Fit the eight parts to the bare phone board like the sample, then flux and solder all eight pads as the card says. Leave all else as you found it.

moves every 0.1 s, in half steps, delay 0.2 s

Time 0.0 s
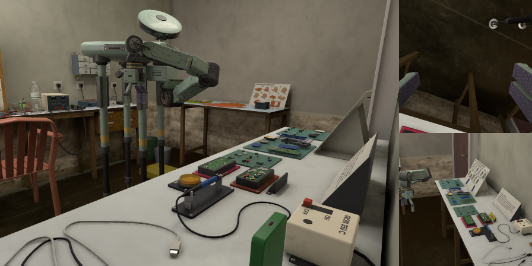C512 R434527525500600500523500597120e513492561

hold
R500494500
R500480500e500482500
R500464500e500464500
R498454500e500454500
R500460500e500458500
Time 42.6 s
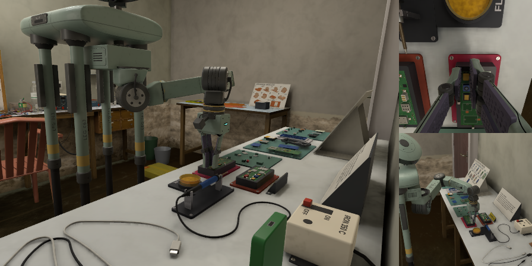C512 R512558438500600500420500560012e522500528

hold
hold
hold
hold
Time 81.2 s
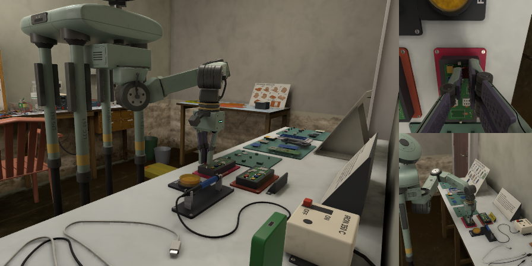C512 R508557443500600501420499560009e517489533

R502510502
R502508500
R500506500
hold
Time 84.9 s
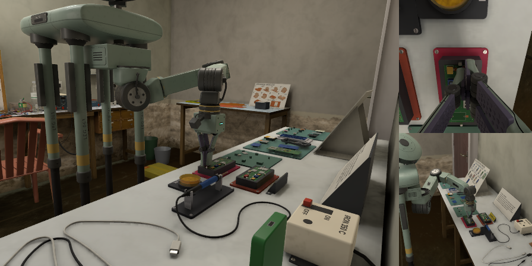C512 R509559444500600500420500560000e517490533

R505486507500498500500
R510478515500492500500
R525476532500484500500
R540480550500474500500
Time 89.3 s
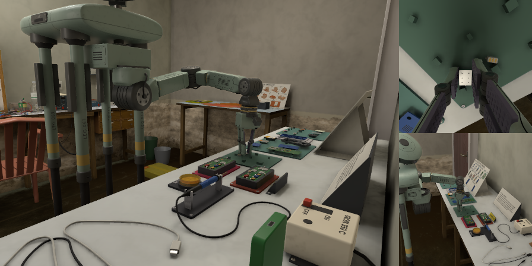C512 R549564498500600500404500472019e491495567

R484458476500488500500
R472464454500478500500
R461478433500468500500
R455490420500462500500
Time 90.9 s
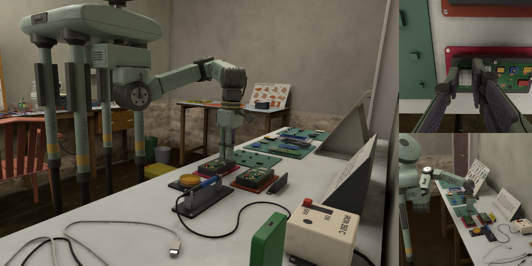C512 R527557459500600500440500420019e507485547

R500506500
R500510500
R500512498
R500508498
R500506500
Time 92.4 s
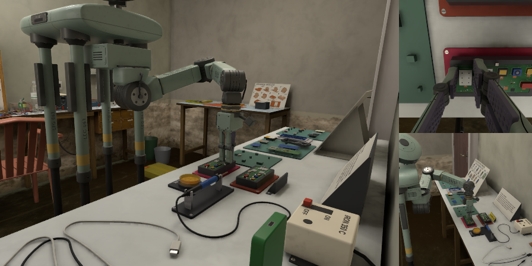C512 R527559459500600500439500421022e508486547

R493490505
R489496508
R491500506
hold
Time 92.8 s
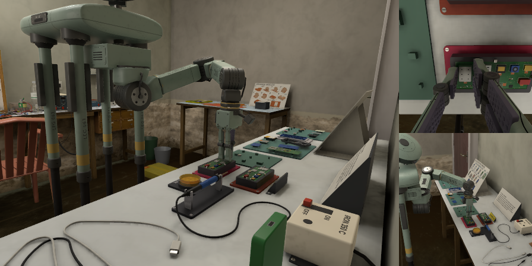C512 R525557460500600500439500421022e507485548

hold
R500500500500498500478
hold
R500500502500500500500
hold
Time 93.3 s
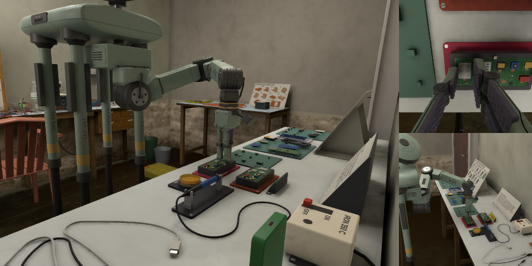C512 R525557460500600500440500420022e507485548

hold
hold
R500502498
R500506498
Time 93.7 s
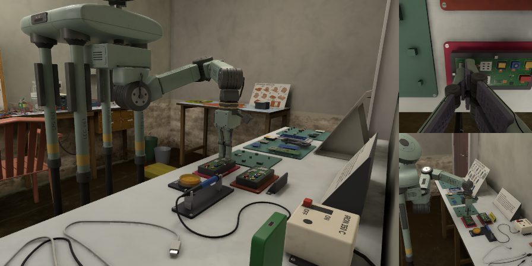C512 R525557460500600500440500420000e506485548

R500510500
R502514500
R502518500
R502524500
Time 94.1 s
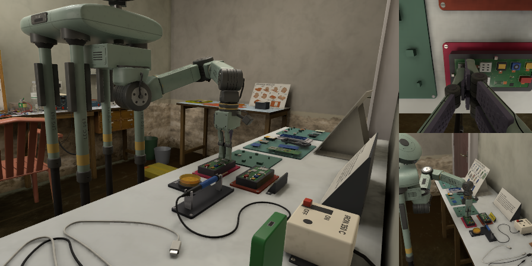C512 R525559460500600500440500420000e507486548

R504532499
R504536499
R504538499
R504532499
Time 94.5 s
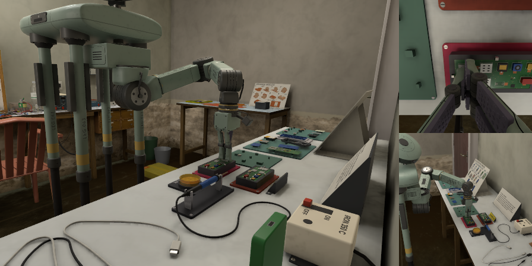C512 R525559460500600500439500420000e507486548

R504504497
hold
hold
hold
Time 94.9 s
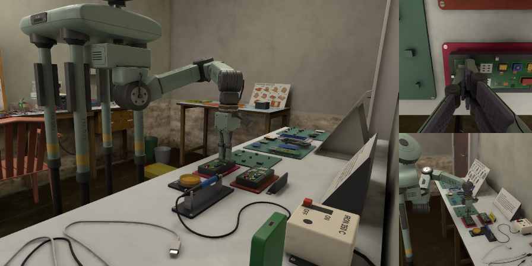C512 R525559460500600500440500420000e507486547

hold
R500502500500500500514
R500498502
R501490504500492500500
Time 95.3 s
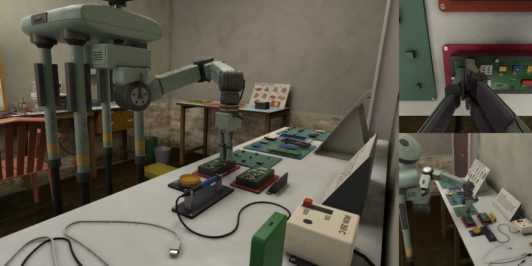C512 R525559460500600500440500420000e507486547

R505480507500480500500
R513476520500456500500e491506518
R517482530500432500500e486512527
R520492535500416500500e480500526
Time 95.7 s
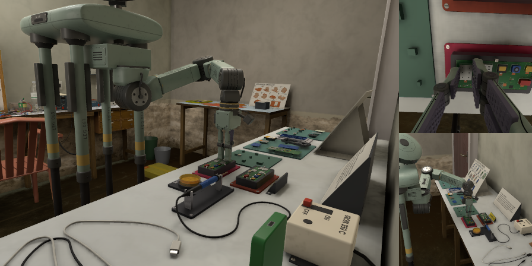C512 R526557460500600500445500417020e506484548

R522496539500410500500e473484523
R522498539500408500500e480504526
R522500539500408500500e484514525
R524502539500408500500e481504521
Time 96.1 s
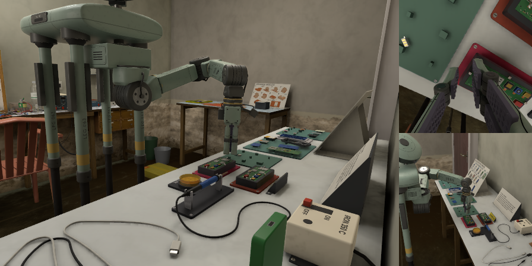C512 R530554468500600500505500400020e501485555

R524500539500406500500
R522500537500408500500e478490516
R522500537500410500500e485510519
R522502539500410500500e484508517
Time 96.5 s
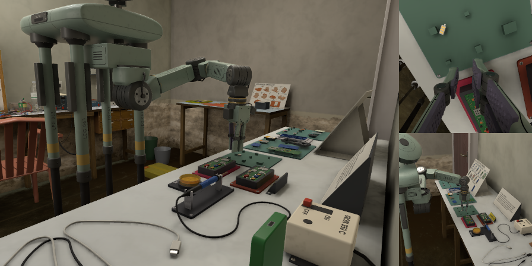C512 R534555475500600500560500420020e498485558

R522504537500410500500e482492513
R520510535500416500500e483486507
R519518531500422500500
R511526520500448500500
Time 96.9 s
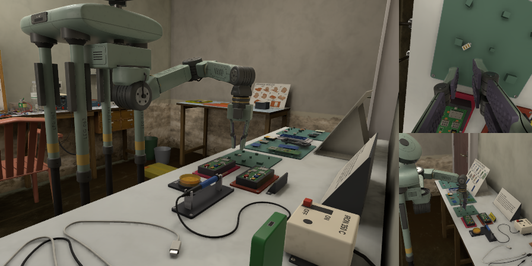C512 R539555484500600500598500481020e493484562

R506526513502472500500
R503518506500488500500
hold
hold
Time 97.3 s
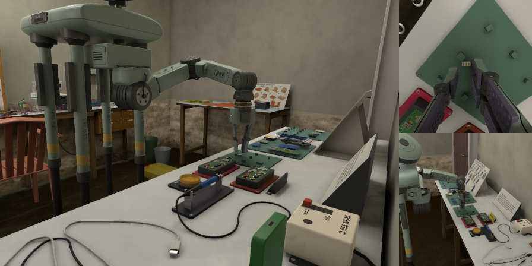C512 R542559488500600500599500513020e492484563

hold
R500506498502502500500
R500512498
R500514498
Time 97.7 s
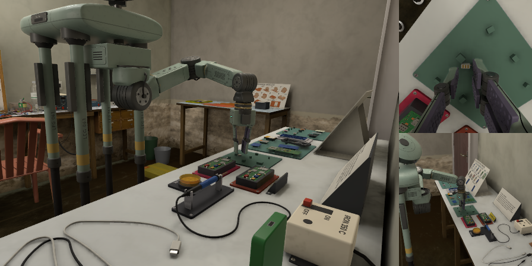C512 R542560488500600500599500514020e492484563

R500514498
R500510498
R500506500
R500504500
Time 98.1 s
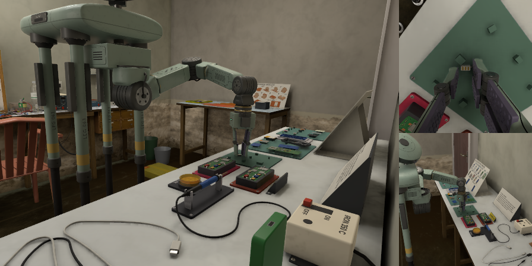C512 R542563488500600500599500514020e493485562

hold
hold
R500500500500500500490
hold
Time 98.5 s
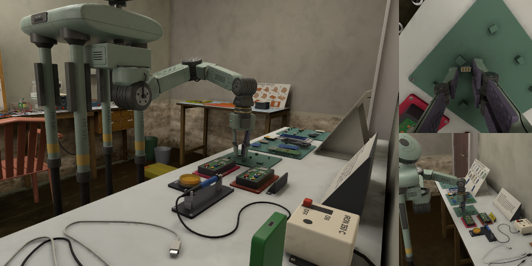C512 R542564488500600500599500514020e493486562

hold
hold
hold
R500500500500500500496
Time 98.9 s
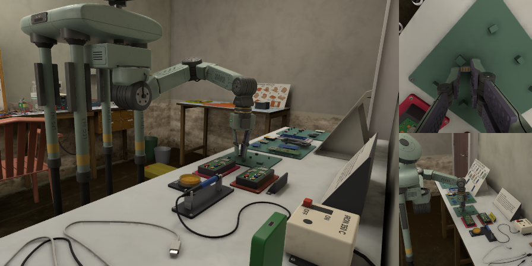C512 R542564488500600500599500514014e493486562

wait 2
R500486500500502500500
R497470496500506500500
R488460486500528500500
R475460474500552500500
R465472461500574502500
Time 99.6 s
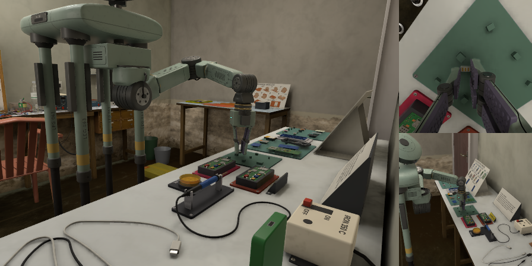C512 R541560488500600500599500510014e493484562

R458484454500588502500e520514489
R458494454500592502500e525524490
R456498454500594500500e526526488
R456500452500596500500
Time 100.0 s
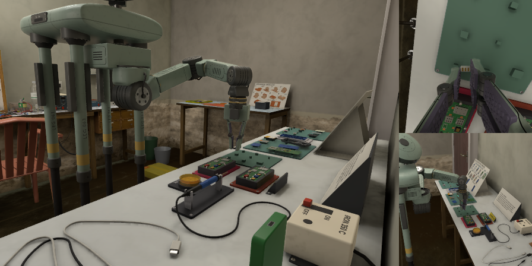C512 R533555478500600501586500449014e496485560

R456502452500594500500
R456500450500596502500
R456500452500594502500
R456500452500594502500
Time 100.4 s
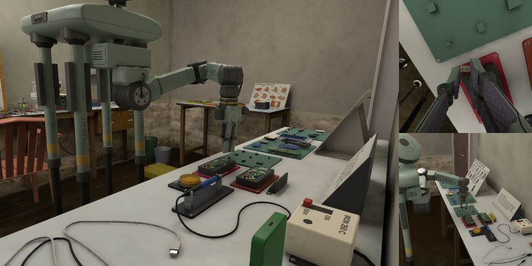C512 R525555469501600501542500409014e500489557

R458502452498594502500
R460504456498590502500
R461506460500584500500e533526464
R471508468500562500500
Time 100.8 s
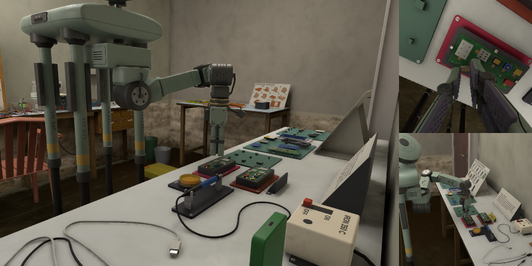C512 R515555458500600501469501405014e509493548

R481512481500540500500
R492508491498520500500
R497504496
R500500500
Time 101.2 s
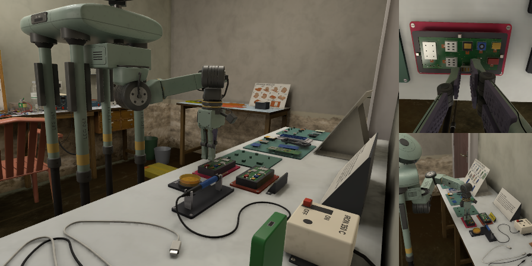C512 R511557454500600501440501420014e513496544

hold
hold
R500504500
R502508500502498500500
R500510500
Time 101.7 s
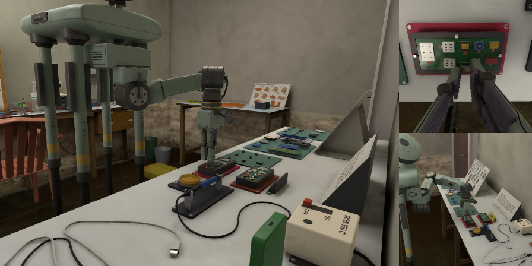C512 R511557453500600500439500421014e513497544

R500510500
hold
hold
R500502500
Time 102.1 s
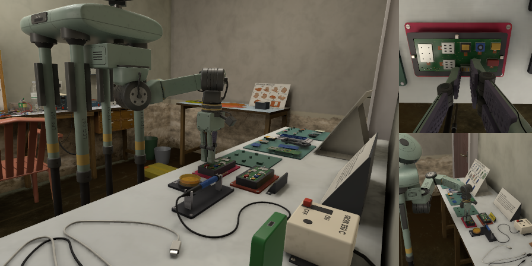C512 R511559453500600501440501420014e514497543

R500502500500500500510
R500502500500500500503
hold
hold
hold
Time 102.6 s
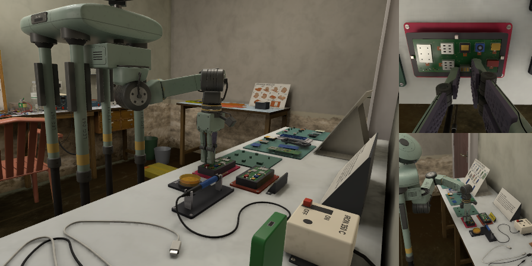C512 R511559453501600501440501420017e514497543

hold
R500492500
R502486500
R504488497
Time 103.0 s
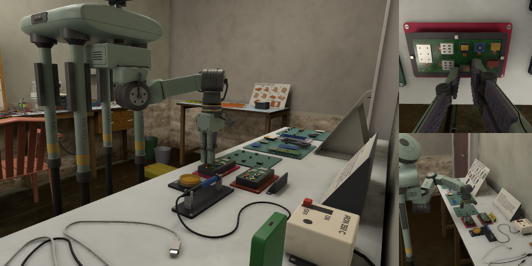C512 R511559453500600501440501420016e514497543

R505496495
hold
hold
R504502497498500500500
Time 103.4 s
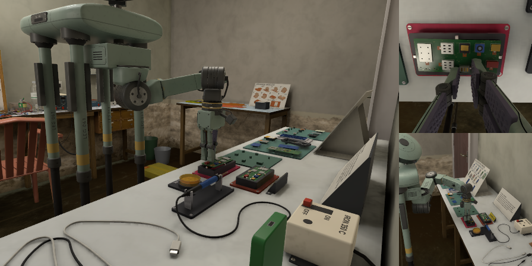C512 R511557453500600501440501420017e514496543

R504502497498500500483
hold
hold
hold
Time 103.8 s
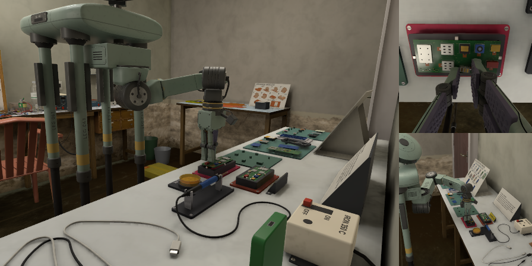C512 R511557453499600501440500420014e514497543

hold
hold
R502502498
R502506500
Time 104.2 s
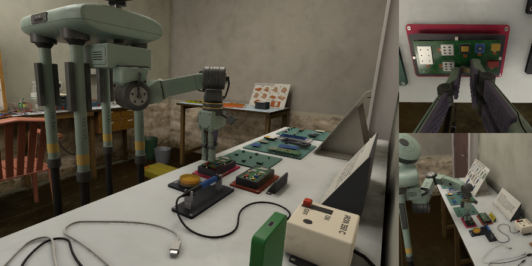C512 R511557453499600501440500420013e514497543

R502512500
R504518497
R504524497
R506534497
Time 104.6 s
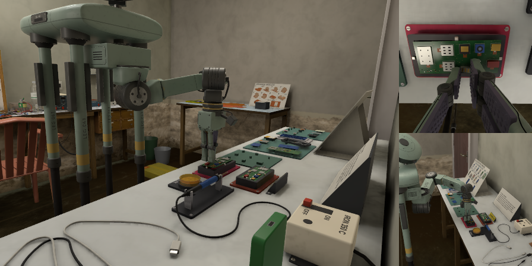C512 R511558453500600500440500420013e514497543

R506540497
R506544497
R504504497500500500500
hold
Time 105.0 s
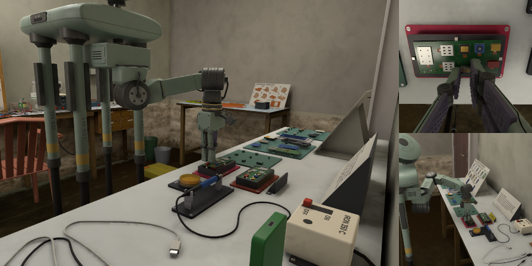C512 R511558453501600500440500420013e514498543

R504504497500500500500
hold
hold
R500504500
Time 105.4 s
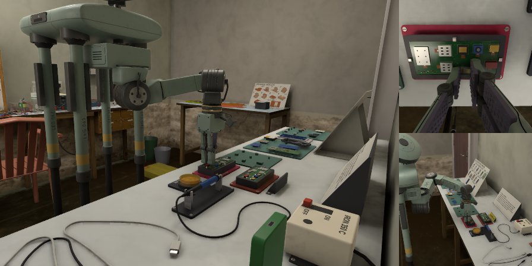C512 R511559452500600499439500420013e514498543

R500504500502500500510
R500504500502500500504
hold
hold
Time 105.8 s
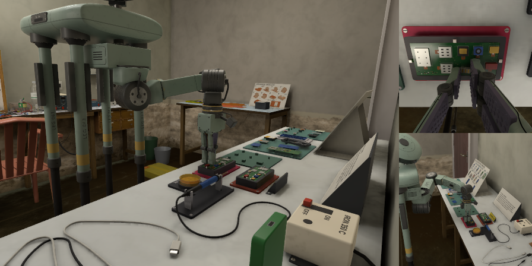C512 R511559452501600500439500420015e514498543

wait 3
R500502500
R500500500
R500498500
hold
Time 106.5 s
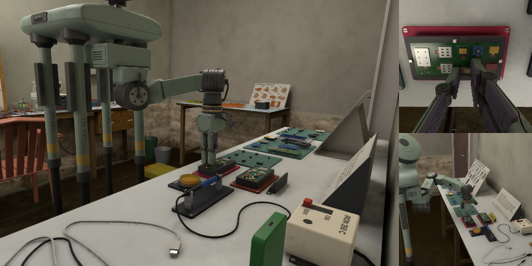C512 R511559452501600500440500420017e514498543

R500498500
hold
hold
R500486502500506502500
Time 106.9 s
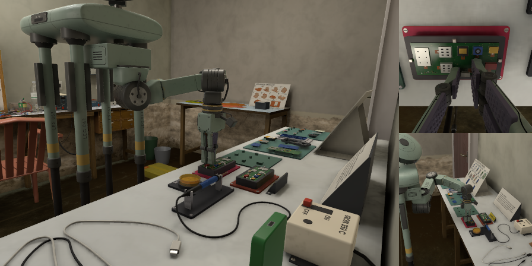C512 R511559452500600500439500420017e514497542

R500474502500518502500
R500474502500546500500
R498480500500572500500
R498488500500586500500
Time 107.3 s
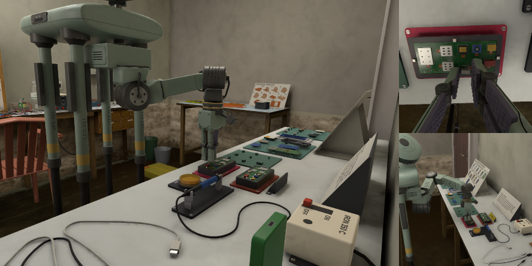C512 R511556452500600500435500424017e514497543

R498494502500590500500
R496500503500594500500
R498500502500594500500
R498500500500594500500
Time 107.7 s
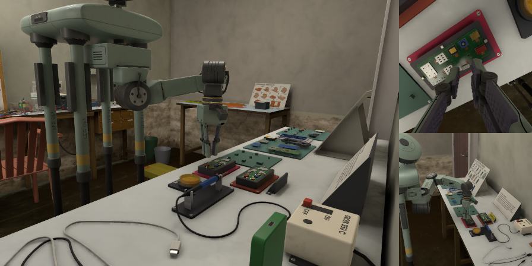C512 R511553453500600500402500479017e515501543

R498500502500594500500
R496502503500594502500e498496502
R498500502500592500500
R498500502500592500500
